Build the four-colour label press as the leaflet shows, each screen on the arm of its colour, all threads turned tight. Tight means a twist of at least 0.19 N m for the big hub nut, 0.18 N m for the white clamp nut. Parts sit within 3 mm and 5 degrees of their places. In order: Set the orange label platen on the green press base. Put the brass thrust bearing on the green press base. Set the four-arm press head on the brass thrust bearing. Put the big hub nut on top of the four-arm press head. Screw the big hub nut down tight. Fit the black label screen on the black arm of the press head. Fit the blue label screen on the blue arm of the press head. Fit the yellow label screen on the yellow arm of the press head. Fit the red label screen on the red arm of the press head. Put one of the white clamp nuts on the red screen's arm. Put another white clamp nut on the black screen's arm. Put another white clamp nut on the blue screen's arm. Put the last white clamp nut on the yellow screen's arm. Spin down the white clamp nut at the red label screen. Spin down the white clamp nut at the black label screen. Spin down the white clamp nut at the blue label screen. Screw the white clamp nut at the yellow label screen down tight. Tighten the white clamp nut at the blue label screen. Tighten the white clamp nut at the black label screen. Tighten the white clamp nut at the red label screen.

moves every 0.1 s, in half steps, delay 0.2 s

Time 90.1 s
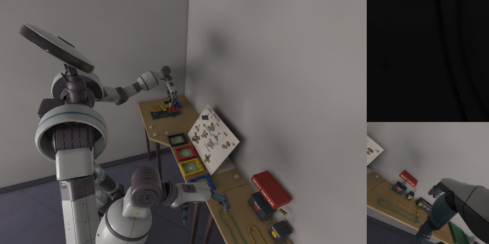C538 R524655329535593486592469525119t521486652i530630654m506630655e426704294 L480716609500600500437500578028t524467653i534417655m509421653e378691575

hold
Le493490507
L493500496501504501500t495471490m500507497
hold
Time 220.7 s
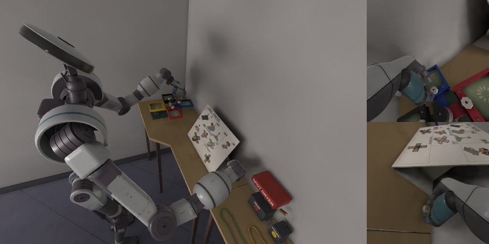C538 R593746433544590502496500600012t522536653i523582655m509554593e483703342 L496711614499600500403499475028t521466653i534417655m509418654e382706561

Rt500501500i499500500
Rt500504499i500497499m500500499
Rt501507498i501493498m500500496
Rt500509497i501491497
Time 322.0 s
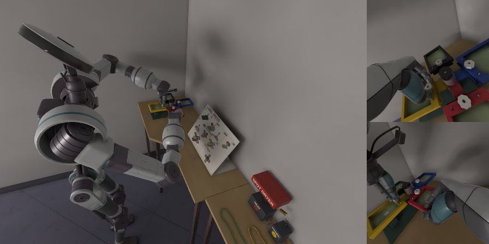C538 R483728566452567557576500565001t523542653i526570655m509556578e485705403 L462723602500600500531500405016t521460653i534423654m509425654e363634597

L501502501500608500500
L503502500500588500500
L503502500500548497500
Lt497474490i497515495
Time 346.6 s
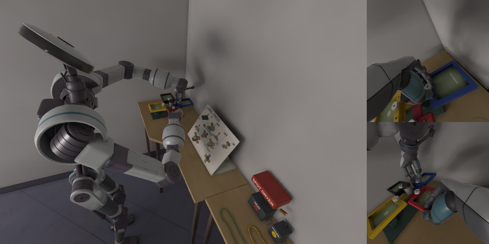C538 R483728566452567557576500565001t524541653i527570655m509556578e485705403 L497722614500600500535500406015t521460653i534424654m508424654e393643591

L500502503500588500500t501472490i498512496m500511495
L502502504500574497500
L503502503500542497500t494472489i498514495m500508496
L503502503
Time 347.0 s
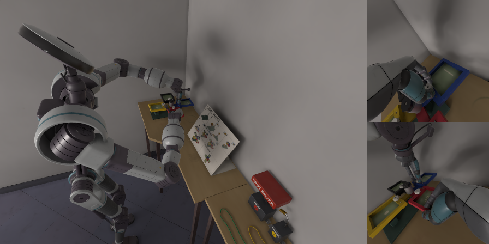C538 R483728566452567557576500565001t524541653i527570655m509556578e485706403 L496722614500600500481500402014t529460653i534424654m508426653e380639595

L503502503500504500500
Lt492474490i498511496m500510496
hold
Lt491474490
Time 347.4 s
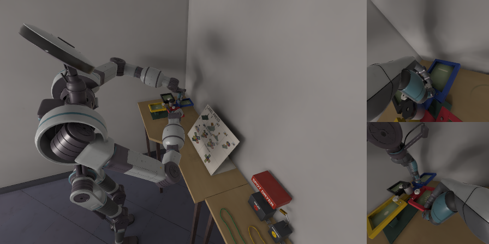C538 R483728566452567557576500565001t524541653i527570655m509556578e485705403 L497722614500600500475500403013t528458653i534426653m508425653e378639595

hold
Lt490474490
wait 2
L502502504500526500500t489474489i498510497e478488504
L502502504500546500500
L499502504499540499500
hold
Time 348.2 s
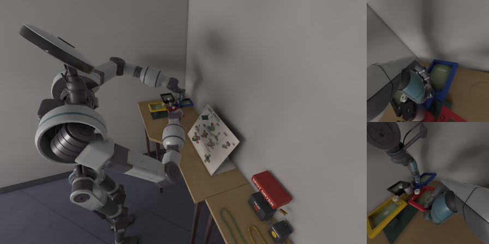C538 R483728566451567557576500565001t524541653i527570655m509556578e485705403 L497722614499600500461500408013t527459653i534427653m507424654e375637596

hold
hold
hold
L502502504500502500500
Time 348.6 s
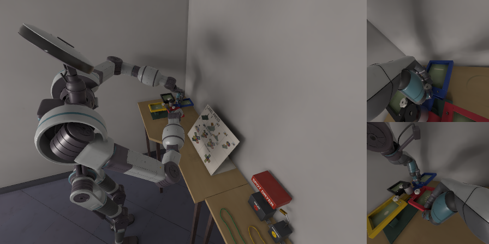C538 R483728566452567557576500565001t524541653i527570655m509556578e485705403 L497722614500600500454500411014t520459652i534426654m507425654e372637596

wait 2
L502502504500522500500
L502502504500540500500
L500502506500534500500
L502502504500518500500
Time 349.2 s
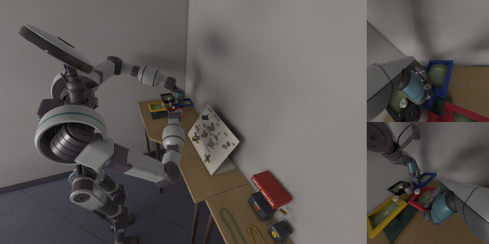C538 R483728566452567557576500565001t524541653i527570655m509556578e485705403 L497722614500600500446500416014t520459652i534426654m507425654e370637596

L502502504
hold
hold
hold
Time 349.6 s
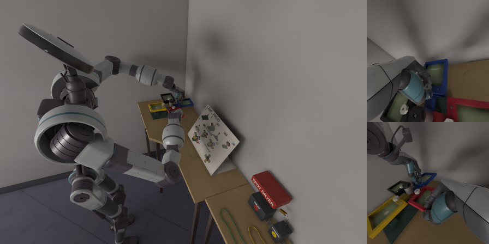C538 R483728566452567557576500565001t524541653i527570655m509556578e485705403 L497722614500600500437500422014t520459652i534426654m507425654e368636596

hold
L502502504500522500500
L502502504500540500500
L502502504499534499500
L503502505499516499500
L504502504
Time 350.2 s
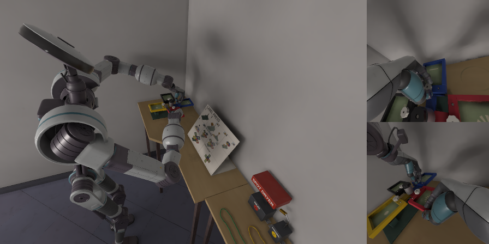C538 R483728566452567557576500565001t524541653i527570655m509556578e485705403 L496722614500600501426500433014t520460652i534426654m507425654e365636596

hold
hold
L503502503500504500500
hold
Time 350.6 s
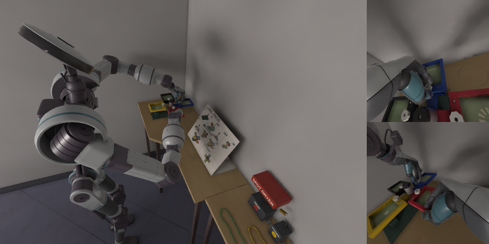C538 R483728566452567557576500565001t524541653i527570655m509556578e485705403 L496722614500600500424500435014t520460652i534426654m507425654e365636596

hold
L503502503500522500500
L503502503500540500500e492488500
L503502503500534500500
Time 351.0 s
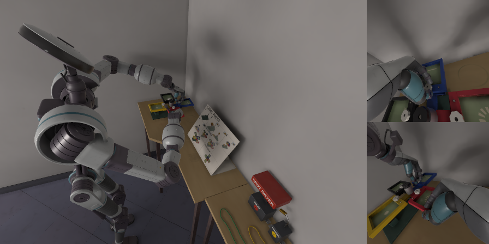C538 R483728566452567557576500565001t524541653i527570655m509556578e485706403 L496722614500600500421500439014t520460652i534425654m507425654e364636596

L503502503500518500500
Li497512496m501510496
hold
hold
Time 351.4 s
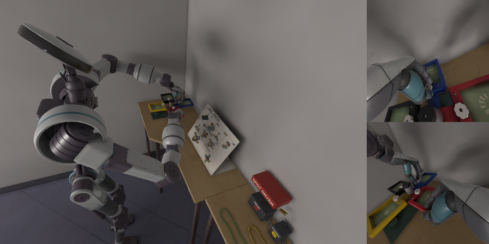C538 R483728566452567557576500565001t524541653i527570655m509556578e485705403 L496722614500600501413500451014t521460652i534425654m507426654e363634596

hold
L504502501
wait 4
Lt496486496i499507498m501505498
Lt500501500i500501500m500501500
Li500499500m500499500
hold
Lt499499500i500499500m500498500
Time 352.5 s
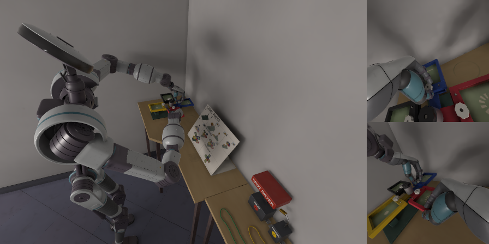C538 R483728566452567557576500565001t524541653i527570655m509556578e485705403 L496722614500600501413500451017t523463653i534424654m507426654e363634597

Lt499500500i500498500m500499500
Lt499503499i500495500m500495500
Lt499506499i500493500m501491500
Lt499506500
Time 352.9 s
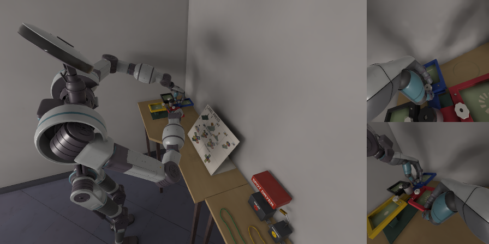C538 R484728566452567557576500565001t524541653i527570655m509556578e485705403 L497722614500600500412500452023t522464653i533421654m507422654e364634597

Lt500503500m501496500
Lm501500500
Lt501499500
hold
hold
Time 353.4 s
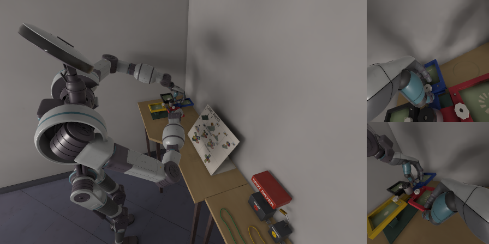C538 R484728566452567557576500565001t524541653i527570655m509556578e485705403 L497722614500600500412500452033t521469653i533416654m509415654e364634596

L499488501t500498500i500502500m500502500
L499474501i500501500m500501500
L500454500t501491498i500504499m500504499
L500448500t500500501i500501500m500501500
L501460501t500497500i500502500m500502500
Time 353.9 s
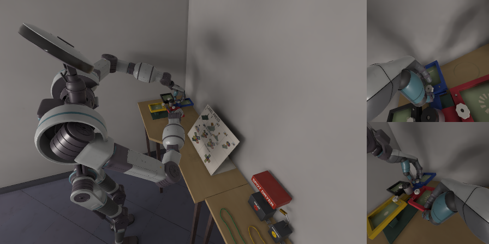C538 R484728566452567557576500565001t524541653i527570655m509556578e485705403 L497718614500600501412501452028t522465652i533418654m509417654e362633597

Lt500491498i499505499m500505499
Lt499502501i500499501m500499501
Lt499505501m500498501
Li501497501
